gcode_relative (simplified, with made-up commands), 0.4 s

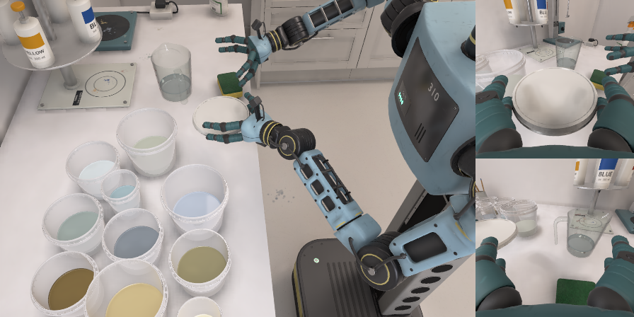R 468 -415 151, 92 30 -24, 31 -95 0, 112, tips 18 -85 119, 19 85 119, -19 85 119, -19 -85 119. L 471 -202 147, 67 -70 -26, -72 -69 -1, 112, tips 19 75 126, 19 -75 126, -19 -75 126, -19 75 126. Camera 486 521 874, -3 -62 -78, -100 5 0

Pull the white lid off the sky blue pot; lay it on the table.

T1 G91 G1 X0.0 Y0.1 Z0.0
T2 G91 G1 X1.3 Y-2.2 Z-57.9 A-0.8 B0.0 C-2.2 S111.7
